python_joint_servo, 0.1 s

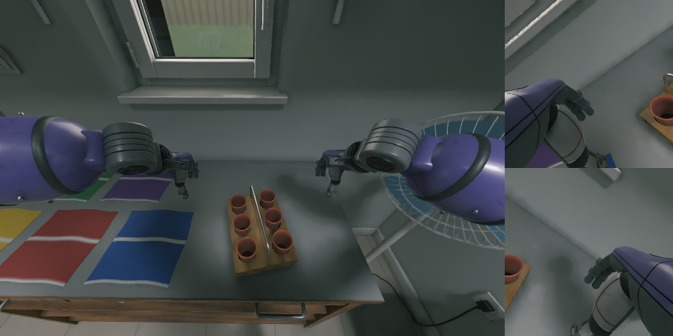R joints 84 61 -63 124 48 -79 60, 489 -209 1003, 0 0 -100, 100 -1 0, 61, tips 15 9 124, 23 85 125, 7 85 125, -10 40 66. L joints 116 60 -101 126 51 -70 75, 482 181 1002, 0 0 -100, -100 1 0, 61, tips 15 -8 124, 24 -84 126, 6 -85 125, -10 -40 66. Torso joints 464. Base. Head 0 42. Camera 155 0 1358, 74 0 -67, 0 -100 0
right.servo_j([1.463, 1.069, -1.104, 2.164, 0.843, -1.383, 1.046])
right.gripper.move(0.061)
right.move_thumb(0.015, 0.009, 0.124)
right.move_index(0.023, 0.085, 0.125)
right.move_middle(0.007, 0.085, 0.125)
right.move_ring(-0.010, 0.040, 0.066)
left.servo_j([2.016, 1.039, -1.763, 2.197, 0.887, -1.214, 1.307])
left.gripper.move(0.061)
left.move_thumb(0.015, -0.008, 0.124)
left.move_index(0.024, -0.084, 0.126)
left.move_middle(0.006, -0.085, 0.125)
left.move_ring(-0.010, -0.040, 0.066)
torso.move(0.464)
base.move(0.000, 0.000, 0.000)
head.move(0.001, 0.734)

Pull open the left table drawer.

right.servo_j([1.464, 1.066, -1.104, 2.167, 0.842, -1.387, 1.048])
right.move_ring(-0.010, 0.040, 0.065)
left.servo_j([2.016, 1.044, -1.763, 2.199, 0.887, -1.212, 1.306])
left.gripper.move(0.062)
left.move_thumb(0.015, -0.009, 0.124)
left.move_index(0.024, -0.085, 0.126)
base.move(-0.001, 0.002, 0.000)
